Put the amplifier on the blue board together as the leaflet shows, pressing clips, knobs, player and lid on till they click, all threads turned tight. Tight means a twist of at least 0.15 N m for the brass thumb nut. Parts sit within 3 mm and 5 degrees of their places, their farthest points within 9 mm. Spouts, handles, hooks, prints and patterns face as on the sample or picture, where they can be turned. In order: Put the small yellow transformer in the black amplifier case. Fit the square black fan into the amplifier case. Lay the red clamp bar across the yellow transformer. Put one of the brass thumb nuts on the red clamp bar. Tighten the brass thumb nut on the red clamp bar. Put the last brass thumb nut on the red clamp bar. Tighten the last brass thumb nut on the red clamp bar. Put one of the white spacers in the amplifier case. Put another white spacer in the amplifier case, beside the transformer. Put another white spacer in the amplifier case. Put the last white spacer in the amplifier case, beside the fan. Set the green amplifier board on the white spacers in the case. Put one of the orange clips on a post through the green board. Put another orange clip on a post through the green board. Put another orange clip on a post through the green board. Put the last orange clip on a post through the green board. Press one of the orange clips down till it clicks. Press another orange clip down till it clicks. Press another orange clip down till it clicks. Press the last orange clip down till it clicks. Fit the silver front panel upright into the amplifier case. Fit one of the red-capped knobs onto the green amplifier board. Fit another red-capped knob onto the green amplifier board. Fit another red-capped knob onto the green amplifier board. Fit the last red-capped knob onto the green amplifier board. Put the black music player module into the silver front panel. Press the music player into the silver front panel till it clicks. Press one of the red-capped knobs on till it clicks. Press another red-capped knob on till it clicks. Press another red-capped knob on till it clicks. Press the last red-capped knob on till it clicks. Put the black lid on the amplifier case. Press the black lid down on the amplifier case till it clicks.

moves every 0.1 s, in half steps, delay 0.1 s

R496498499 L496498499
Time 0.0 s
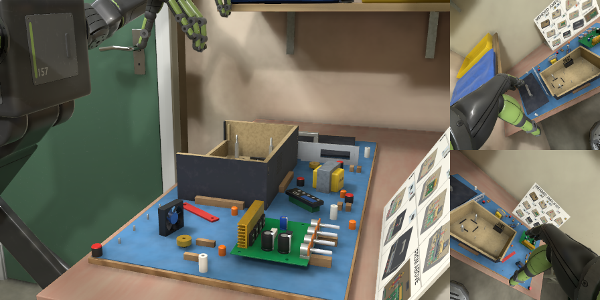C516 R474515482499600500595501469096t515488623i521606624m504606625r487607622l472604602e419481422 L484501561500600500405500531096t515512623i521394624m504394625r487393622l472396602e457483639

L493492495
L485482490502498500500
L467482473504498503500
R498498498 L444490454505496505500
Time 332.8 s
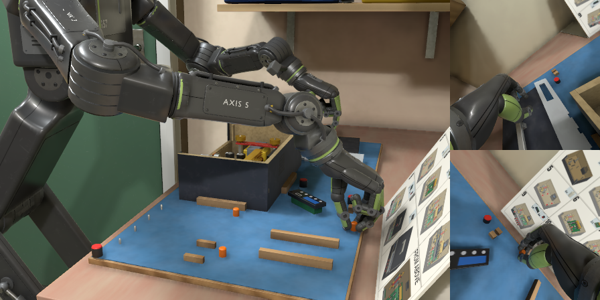C516 R552587441500600501600500500004t515537625i524555626m506555625r490540564l479539558e455521425 L562569549518598494407519533008t515469624i516436625m506456574r490460566l479461560e483538620

R498482502
R495464505t500506498r500501498l500501498
R488442514500496500500
R478430527500490500500e489468476
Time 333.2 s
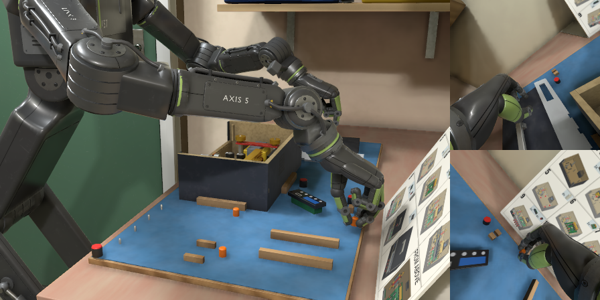C516 R551583442500600500600500500003t515537624i524556626m506555625r490541561l479540555e454518423 L562569549518598494407519533008t515469624i516436625m506456574r490460566l479461560e483538620

R468426542500484500500r500501498l500501499
R460430555500480500500
R453444564500476500500
R448456569500474500500
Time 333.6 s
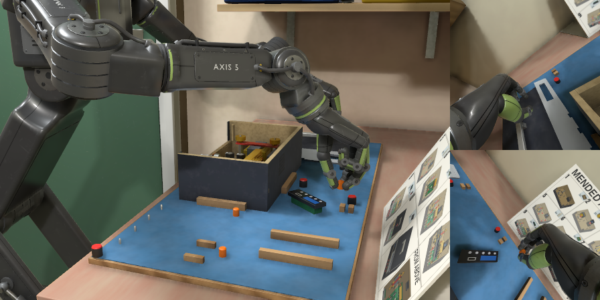C516 R545568452501600500599499512003t515537624i524556626m506555625r490542559l478541554e450512417 L562569549518598494407519533008t515469624i516436625m506456574r490460566l479461560e483538620

R445466575500472500500
R443472577500472500500
R442480579500472502500
R442486579500472502500
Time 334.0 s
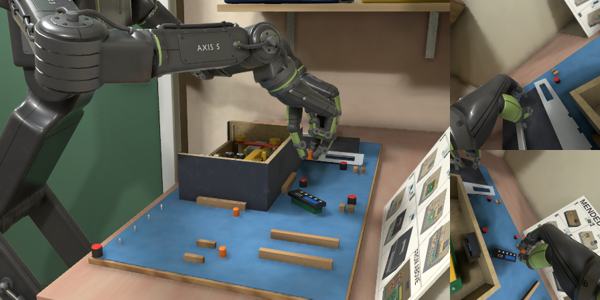C516 R533561467501600500595499532003t515537624i524556626m506555625r490542559l478541554e447511415 L562569549518598494407519533008t515469624i516436625m506456574r490460566l479461560e483538620

R440492580500470500500
R440496580500470500500
R440502578500472500500e511504508
R442506579500472500500
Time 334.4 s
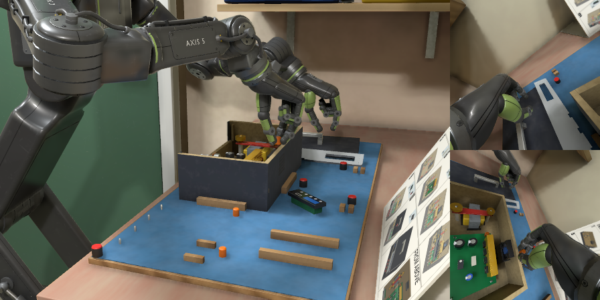C516 R520560484501600500585499552003t515537624i524556626m506555625r490542559l478541554e448512416 L562569549518598494407519533008t515469624i516436625m506456574r490460566l479461560e483538620

R442512579500472500500
R441518576500472500500
R443526573500474500500
R448532567500476500500
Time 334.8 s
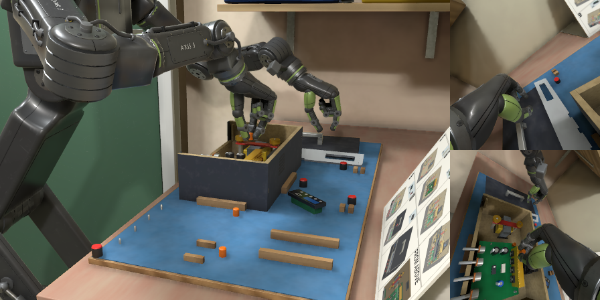C516 R508563501501600500573499569003t515537624i524556626m506555625r490542559l478541554e451517420 L562569549518598494407519533008t515469624i516436625m506456574r490460566l479461560e483538620

R460534555500480500500
R473534537502486500500
R483532520502492500500
R491526509500496500500
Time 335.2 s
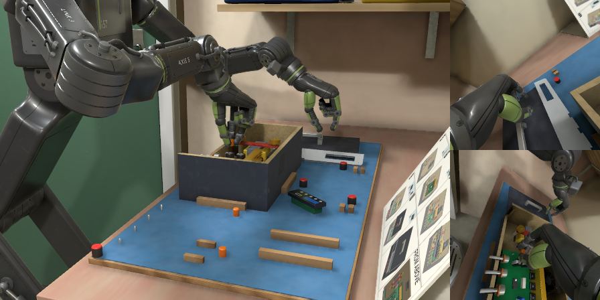C516 R500571511501600501563499577003t515537624i524556626m506555625r490542559l478541554e452522424 L562569549518598494407519533008t515469624i516436625m506456574r490460566l479461560e483538620

R495514503
R498504502
hold
hold
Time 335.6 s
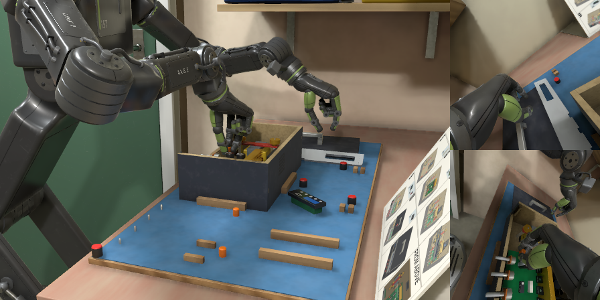C516 R500574512501600500562499578003t515537624i524556626m506555625r490542559l478541554e452524424 L562569549518598494407519533008t515469624i516436625m506456574r490460566l479461560e483538620

R500498498500504500500
R501500494502508500500i499495498m500496498
R499504494502508500500
R499508496500506500500
R498510498500504500500
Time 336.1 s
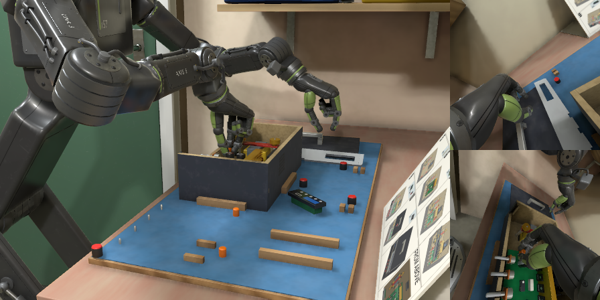C516 R500575511501600501566499575003t515537624i524555625m507555625r490542559l478541554e451524424 L562569549518598494407519533008t515469624i516436625m506456574r490460566l479461560e483538620

R498508500
R498504500
hold
hold
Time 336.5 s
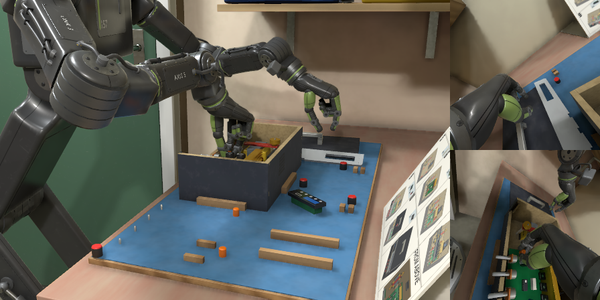C516 R500576511501600501567499574003t515537624i524554625m507555625r490542559l478541554e450525424 L562569549518598494407519533008t515469624i516436625m506456574r490460566l479461560e483538620

R500502500i499497499
hold
R498504502
R498504502
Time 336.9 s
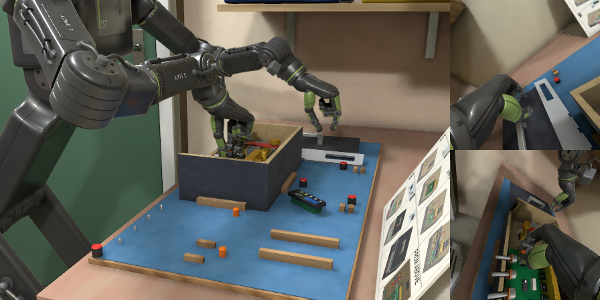C516 R500577511501600501567499574003t515537624i524554625m507555625r490542559l478541554e450525424 L562569549518598494407519533008t515469624i516436625m506456574r490460566l479461560e483538620

hold
hold
hold
hold
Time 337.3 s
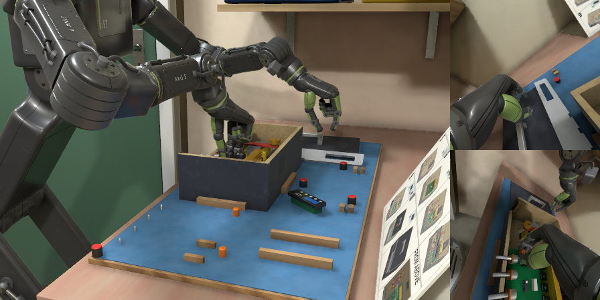C516 R500577511501600501567499574003t515537624i524555625m507555625r490542559l478541554e450526424 L562569549518598494407519533008t515469624i516436625m506456574r490460566l479461560e483538620

hold
R498498498
hold
hold
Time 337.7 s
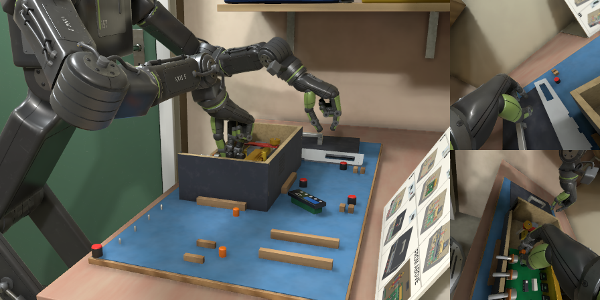C516 R500577511501600501567499574003t515537624i524555625m507555625r490542559l478541554e450525424 L562569549518598494407519533008t515469624i516436625m506456574r490460566l479461560e483538620

Rt500505499i499497499m500498499
Rt500502500i500499500m500499500
Rt500499500i500501500m500501500
Rt500497500i500503500m500503500
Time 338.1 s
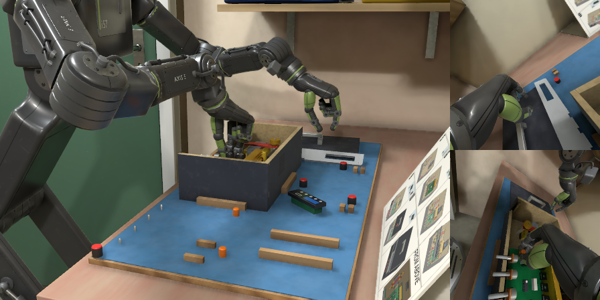C516 R500577511501600501567499574004t515536625i524556626m507555625r490542559l478541554e450525424 L562569549518598494407519533008t515469624i516436625m506456574r490460566l479461560e483538620

Rt500495500i500505500m500505500
Rt500495500i500506500m500506500r500499503l500500502
Rr500499505l500500503
Ri500501500m500502500l501498503
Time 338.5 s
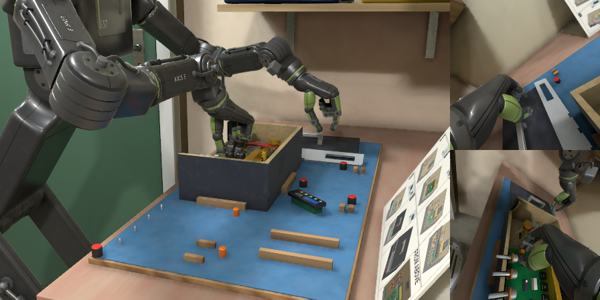C516 R500577511501600501567499574015t515532625i524562626m507561625r490541561l478541555e450525424 L562569549518598494407519533008t515469624i516436625m506456574r490460566l479461560e483538620

Rt500498499r500499503l501498503
Rr500500502l500499503
Rr500500502l500500502
hold
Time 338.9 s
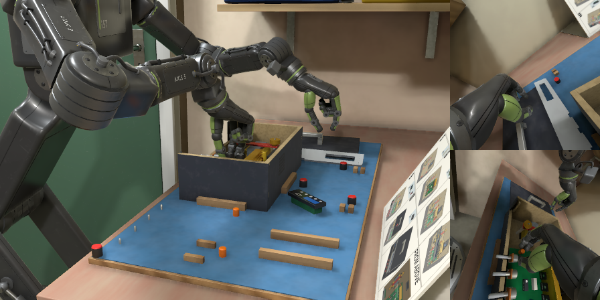C516 R500577511501600501567499574017t515530624i524562626m507562625r490540565l478539559e450525424 L562569549518598494407519533008t515469624i516436625m506456574r490460566l479461560e483538620

Rt500501501
R498496502t500498501i500503500m500503500
R498486500
R496474497500502500500t500499500
R495468493498504500500
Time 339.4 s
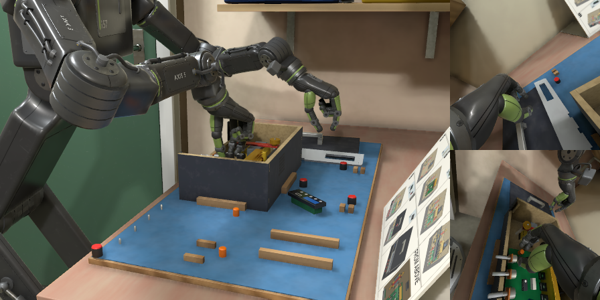C516 R500575510501600501567499574021t515528625i524564626m507565625r490540566l479539559e450524424 L562569549518598494407519533008t515469624i516436625m506456574r490460566l479461560e483538620

R493468489498506502500
R493466477498512502500
R491464460496518501500
R493464434493526503500e473464466
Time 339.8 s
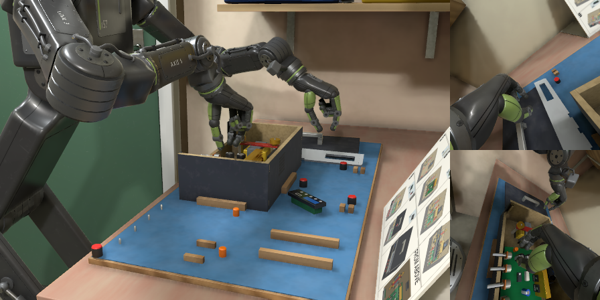C516 R499568505500600499574501568021t515529625i524565626m507565625r490540566l479539559e448521420 L562569549518598494407519533008t515469624i516436625m506456574r490460566l479461560e483538620

R498464417493532503500e461456458
R499468405493534503500
R498476403493534505500
R498482401491536505500
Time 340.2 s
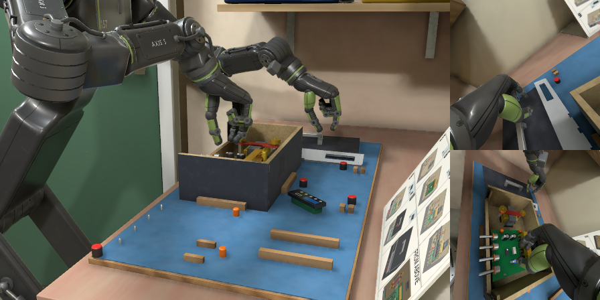C516 R499561485496600495588506547021t515529625i524565626m507565625r490540566l479539559e438512412 L562569549518598494407519533008t515469624i516436625m506456574r490460566l479461560e483538620

R496486400492538503500
R496492400492538503500
R496498398489538505500
R496506400491536505500
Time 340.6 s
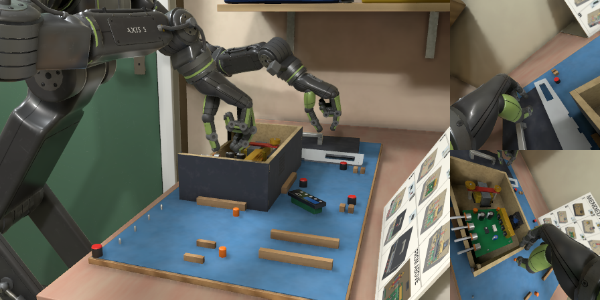C516 R498560463491599490597511520021t515529625i524565626m507565625r490540566l479539559e427505406 L562569549518598494407519533008t515469624i516436625m506456574r490460566l479461560e483538620

R496510400492536503500
R496516400491538505500
R495524404491538505500
R495532406490536503500
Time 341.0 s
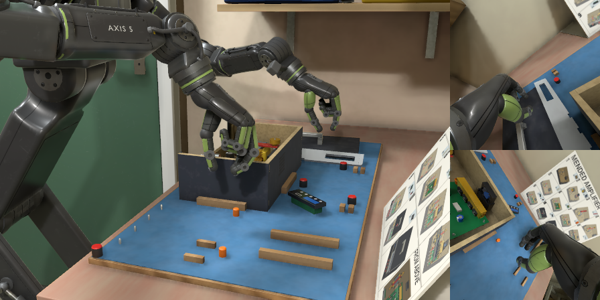C516 R497564441485598487599514492021t515529625i524565626m507565625r490540566l479539559e419501405 L562569549518598494407519533008t515469624i516436625m506456574r490460566l479461560e483538620

R494540412492534503500
R495550421492530503500
R497558435493526503500
R498554459496516501500
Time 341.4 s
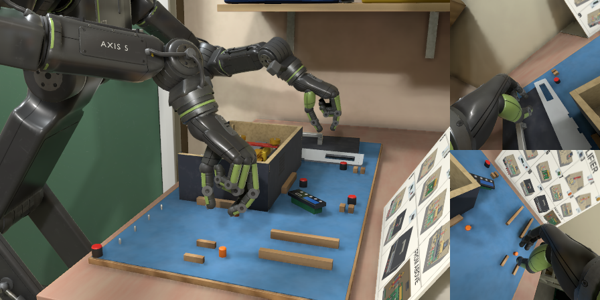C516 R496575423479597486594516469021t515529625i524565626m507565625r490540566l479539559e417502405 L562569549518598494407519533008t515469624i516436625m506456574r490460566l479461560e483538620

R499542482496508499500e512512504
R499522496e508504501
R500504500
R498498502
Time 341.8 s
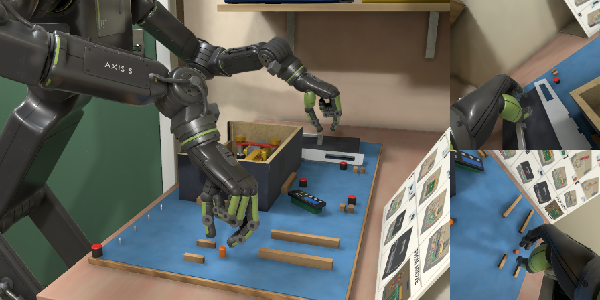C516 R496581420479597485593515465021t515529625i524565626m507565625r490540566l479539559e419503405 L562569549518598494407519533008t515469624i516436625m506456574r490460566l479461560e483538620

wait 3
R499496504
R499496506
hold
hold
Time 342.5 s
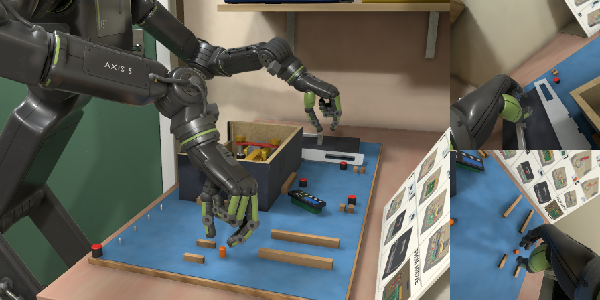C516 R496581421479597485593515465021t515529625i524565626m507565625r490540566l479539559e419503405 L562569549518598494407519533008t515469624i516436625m506456574r490460566l479461560e483538620

hold
R500506502
R499514504
R497520504
R498522502
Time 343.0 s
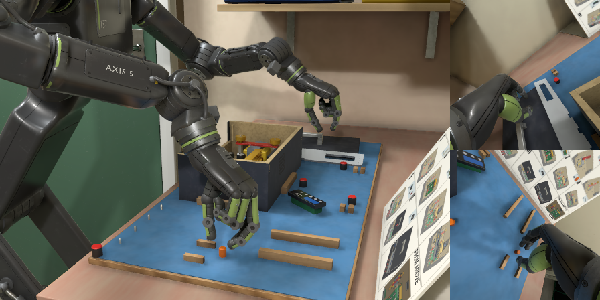C516 R496583421479597485593515465021t515529625i524565626m507565625r490540566l479539559e419505405 L562569549518598494407519533008t515469624i516436625m506456574r490460566l479461560e483538620

R498518502
R497510504
R497506504i500501500
hold
